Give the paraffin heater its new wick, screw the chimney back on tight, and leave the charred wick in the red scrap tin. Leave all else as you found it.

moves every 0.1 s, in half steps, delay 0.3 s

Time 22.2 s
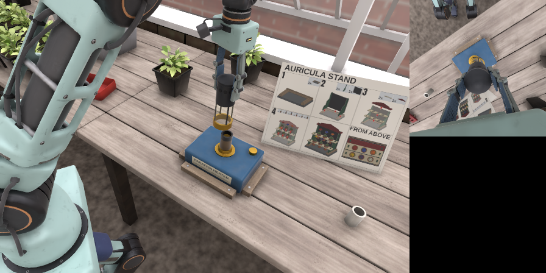C543 R519599403500600500439500579056e478516326

R435532539500564500500
R435534539500564500500
R435536539500564500500
R435540541500564500500
R433546540500562500500
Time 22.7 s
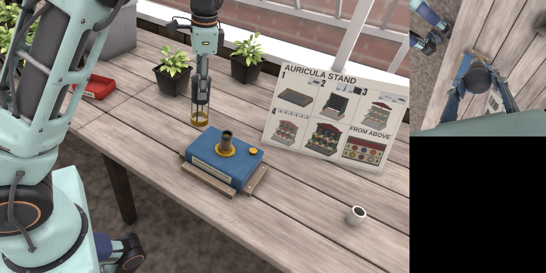C543 R501607414500600500495500600056e471514334

R437556538502560501500
R451570529502550501500
R466580521499536502500
R480576511499520502500
R490564505500508500500
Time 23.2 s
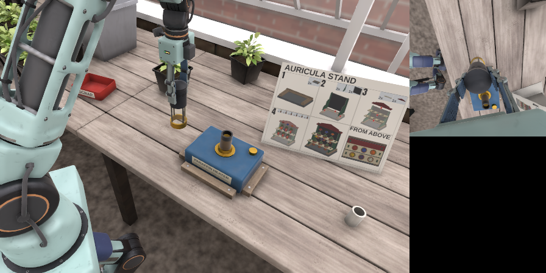C543 R483621425500600500551500586056e466516345

R497546500
R501534498
R500522500
R500514500
R500508500
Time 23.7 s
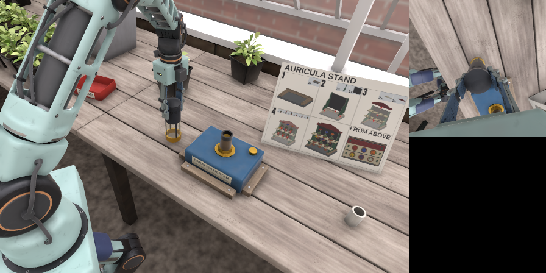C543 R480639427500600499562501579056e468522354

hold
hold
R500500500502500501518
hold
hold
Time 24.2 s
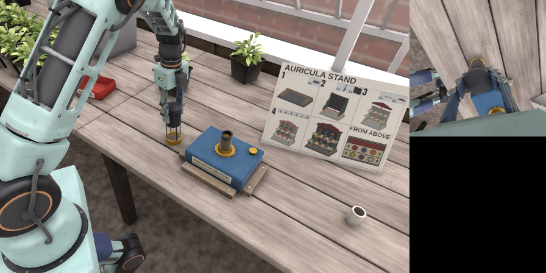C543 R480642427500600499562500579056e469524356

hold
hold
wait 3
R500472500
R500442500
R500426500
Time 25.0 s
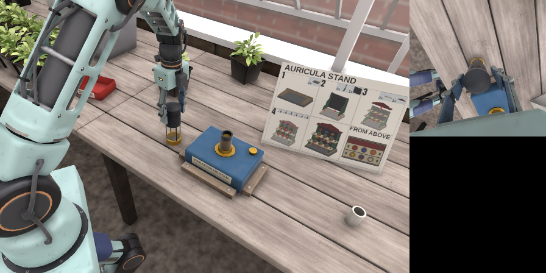C543 R480642427500600500562500579074e469523355

R505422497501504498486
R527436481506520500500
R552454468511536499500
R572480457517548499500
R579498452520556501500
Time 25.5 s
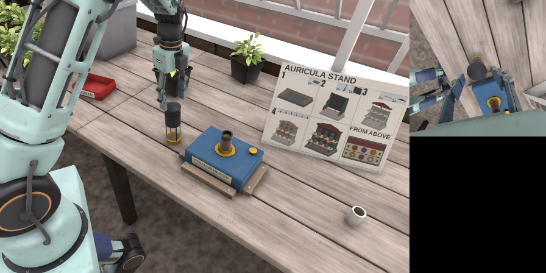C543 R481626427500600502564499577072e465518350

R581506449522558506500
R586508447523558507500
R583506447523558507500
R583506447522556508500
R581514449522554511500
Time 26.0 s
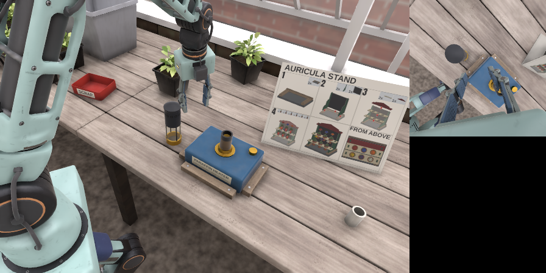C543 R501622414503598519593490536060e463510335

R577526451522552514500
R552550468515534510500
R527572484507518504500
R508574497
R501560498500502500500
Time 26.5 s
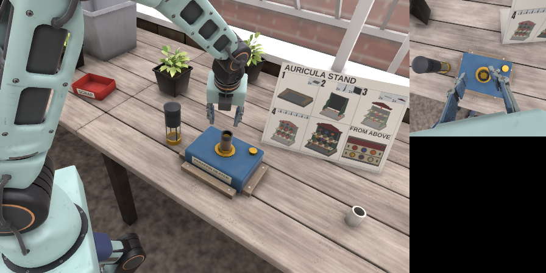C543 R522627400507593537599499484060e468510324

R498542499
R498526499500500500471
R500512500
hold
hold
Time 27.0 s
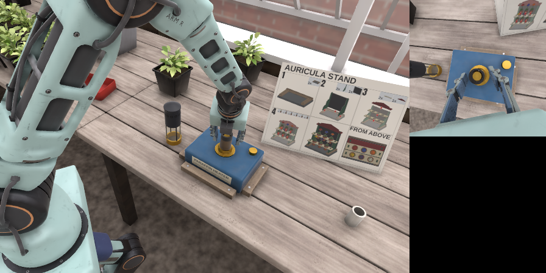C543 R524643399507592538598501480060e478516326

hold
hold
hold
R500500500500500500494
hold
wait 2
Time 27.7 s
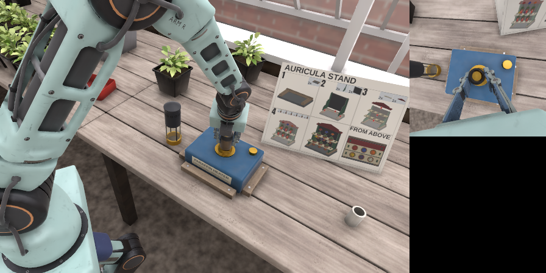C543 R524644399507592538598500480036e479517326

hold
R500472500
R500444500
R500430500
R499430502
R486432509500498500500
R472440520
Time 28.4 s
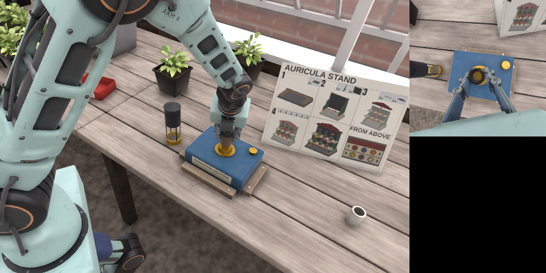C543 R524638399508592538598500480036e476514325

R443454541500494500500
R416470560500492500500
R401480571500492500500
R397486572500490500500
R397490572499490502500
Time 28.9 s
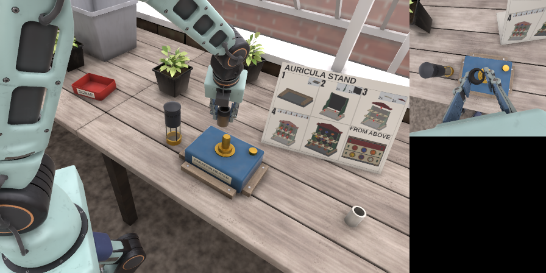C543 R518621404507592538598500482036e464508323

R396494574499490502500
R399496574500490500500
R400500572502490501500
R397504572502490501500
R399510571502490501500
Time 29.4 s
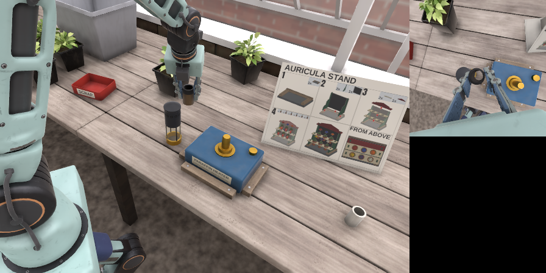C543 R490618424504593538600500490036e455506330

R400514572502492501500
R400520572500492500500
R401524571500490500500
R400528569502490501500
R404530568502492501500
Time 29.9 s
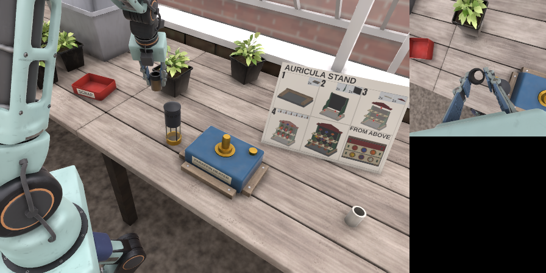C543 R462619444500593538600500499036e451509343

R400532569502490501500
R403532569503490500500
R403532569503492500500
R403532569503492500500
R401534571502490501500
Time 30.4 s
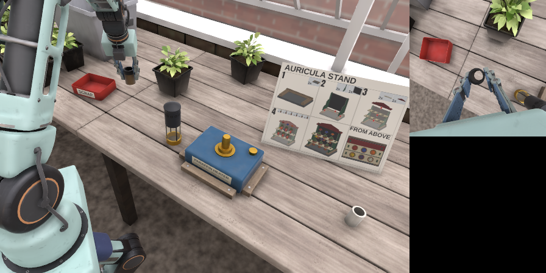C543 R435627463497593537600500508036e444518361

R401534571502490501500
R404532568503492500500
R411530563503492500500
R420526558503492500500
R435522550502494501500
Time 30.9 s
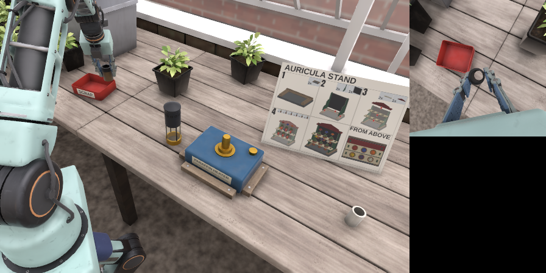C543 R407637483494593537599500516036e432535380

R447518539503496503500
R464512527503496503500
R477506517
R491502508
hold
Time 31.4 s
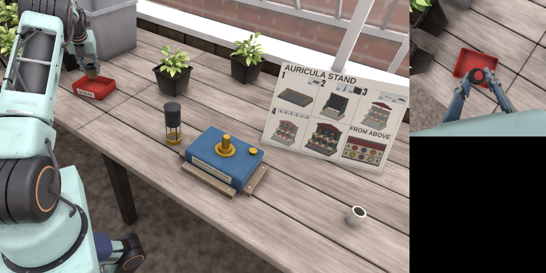C543 R387644497491592537598500522036e419554391

hold
hold
R501528508
R499558513
R499574513
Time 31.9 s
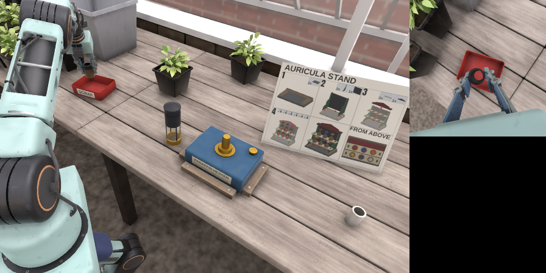C543 R384644499490592538597501523036e417558392

R501564508501500498500
R500550506
R500538503
R500526500
R500518500
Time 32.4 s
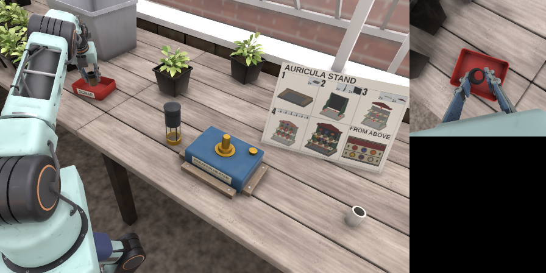C543 R384658502491592538597500523036e416568395

R500510500
hold
hold
R500500500500500500518
hold
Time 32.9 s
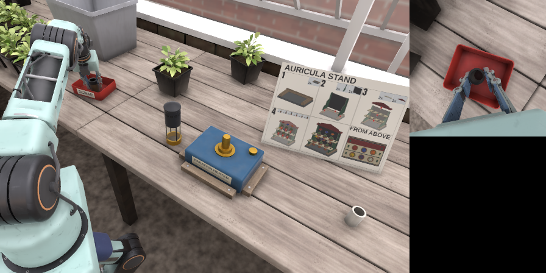C543 R384665502491592538597500523036e415573396

hold
hold
hold
hold
hold
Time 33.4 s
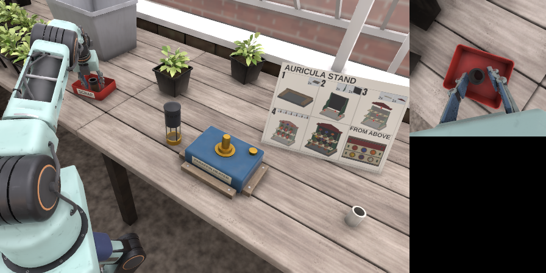C543 R384665502491592538597500523054e415573396

hold
R500468500
R501436498500500500518
R508414494500502500500
R522416484497504500500
R554430465496510502500
R585450442495516503500
R604462432493520502500
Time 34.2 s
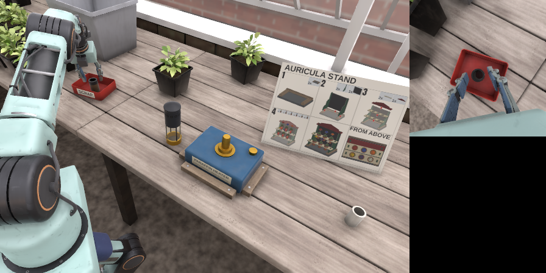C543 R384653501491592538597500523060e416565394

R603468430493520502500e559418453
R606470430493520502500
R607468429493520502500
R606468430494520500500
R606468430493522499500
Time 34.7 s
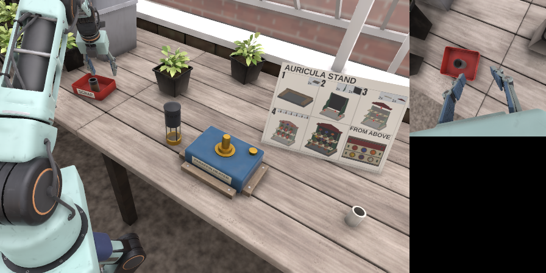C543 R406639487495593536600502508072e430539383

R604468432492522501500
R606468430493520502500
R607470429494520500500
R607472429494522500500
R606474430494522500500
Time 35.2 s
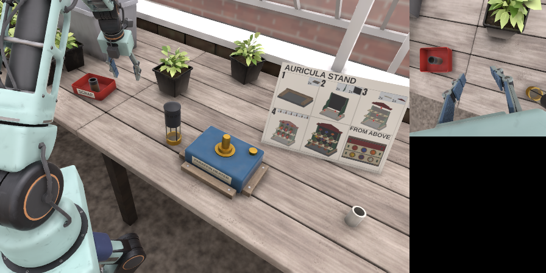C543 R435630467500595532599504488072e441523368

R609478430496520499500
R606484430496520499500
R609488430496522499500
R610492428496522499500
R607498429497522500500
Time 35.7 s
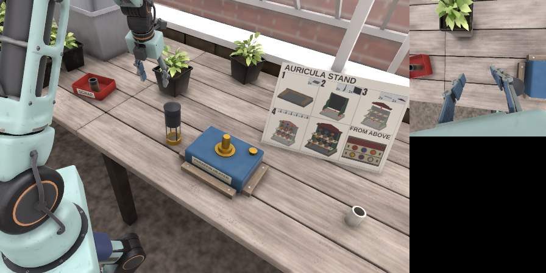C543 R465622447505596528595504469072e449513352

R610502428497522500500
R610508426497522497500
R607510429497522497500
R607512429497522497500
R611514427498522499500
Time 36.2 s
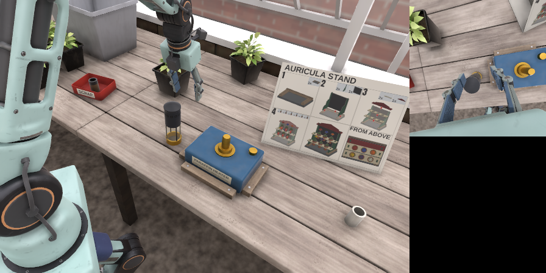C543 R495621428511597524586503450072e455510342

R609516430498522499500
R608518427500522497500
R607520429498522496500
R607518429498522496500
R606520430500522497500
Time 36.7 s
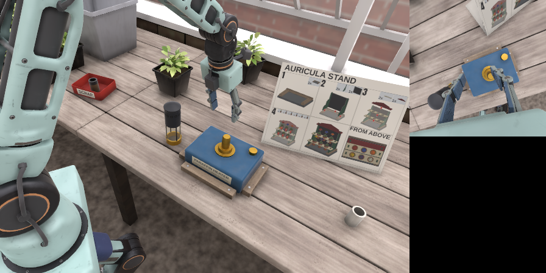C543 R524624408516597520574501433072e463511338

R608520427501522496500
R608522427501522496500
R608522427501522496500
R607522429501520496500
R606522430501520496500
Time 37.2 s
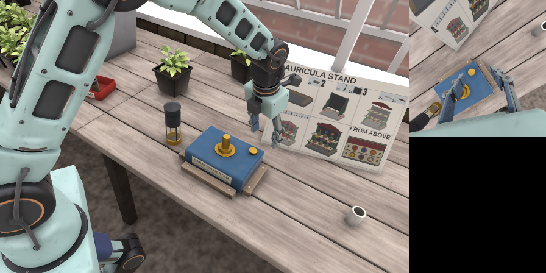C543 R553630388522596515559500419072e475517336

R607522429501522496500
R608524427501522496500
R606522430502522494500
R602522432502520494500
R596522435502518494500
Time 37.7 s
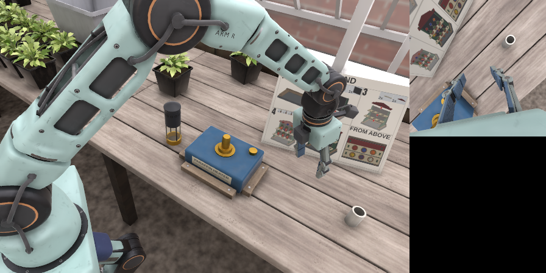C543 R583636368527596511541499409072e491529333

R584522443502516494500
R565524459501514496500
R539530476501508496500
R518538489
R505532497500502497500
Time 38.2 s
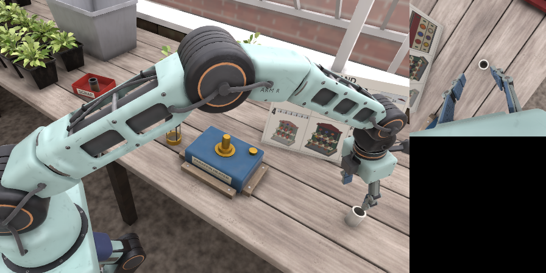C543 R610642350532595508524500403072e507547328

R502522501
R499512502
hold
hold
hold
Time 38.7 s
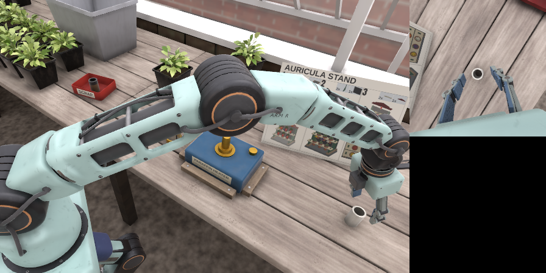C543 R615650347534594507520500402072e511554327

R499524502500500500484
R499550504
R500562506
R505554504
R503540503
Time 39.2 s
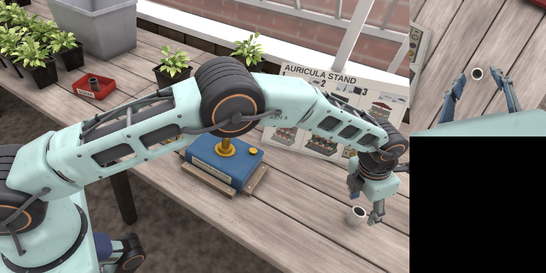C543 R615654347534594507520500402066e511555327

R504526501
R503510500
hold
hold
R500500500500500500475
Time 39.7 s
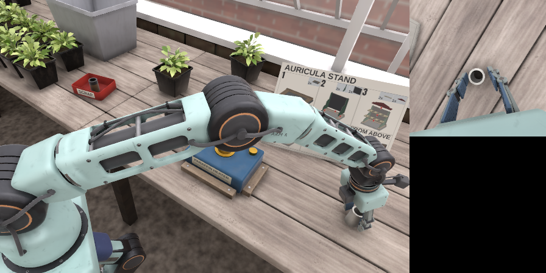C543 R616665348534594507520500402056e514563328

hold
hold
hold
hold
hold
hold
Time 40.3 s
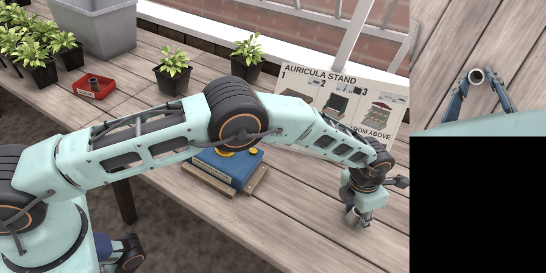C543 R616666347534594507520500402039e514563328

R500502500500500500494
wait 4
R499474502
R495448503
R478434513
R458440524
R431448540499498502500
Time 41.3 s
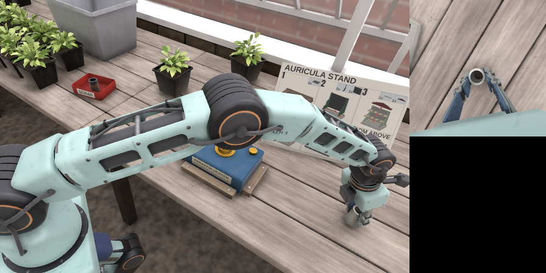C543 R616662348534594507520500402036e513562328

R407456552
R399460558500498500500
R398460557500498503500
R398462557500498503500
R399462558500498503500
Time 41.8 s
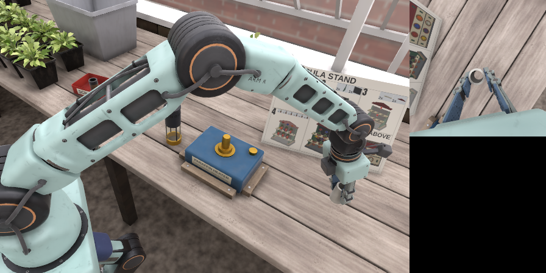C543 R598648358534594507521500402036e502542333

R400460557499498502500
R396460558
R398462557499498502500
R399462558
R399464558500498503500
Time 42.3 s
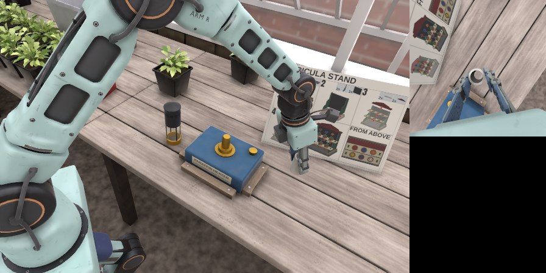C543 R570637373534594508523500403036e482523339

R399466558
R400470557499496502500
R405474555
R414484550
R429498539
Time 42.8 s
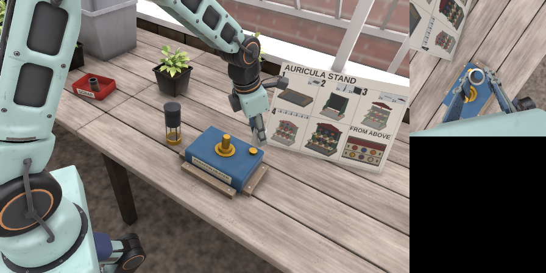C543 R542627389534594509525500403036e461512342

R458516524
R482530511
R496532505
R499522502
R498512499500498500500
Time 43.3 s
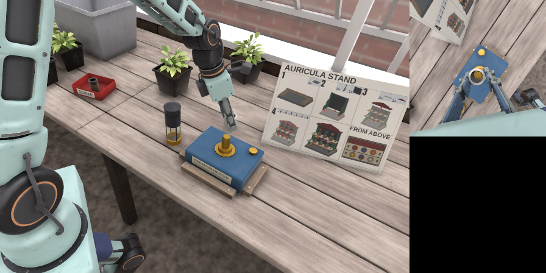C543 R524626399534594509526500403036e450509343

hold
R500500500
hold
hold
R500508500
R500516500
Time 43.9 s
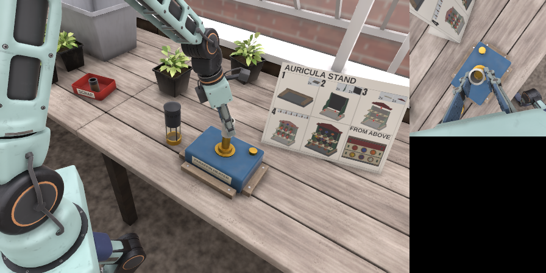C543 R524630399533594509527500404036e451510345

R500522500
R500524500
R500530500
R500536500
R500536500
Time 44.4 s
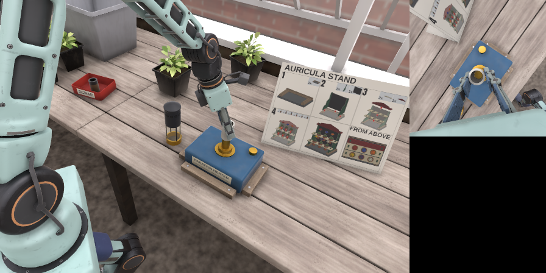C543 R524634399533594509527500404036e452511347

R500532500
R500524500
R500516500
R500506500
R500502500
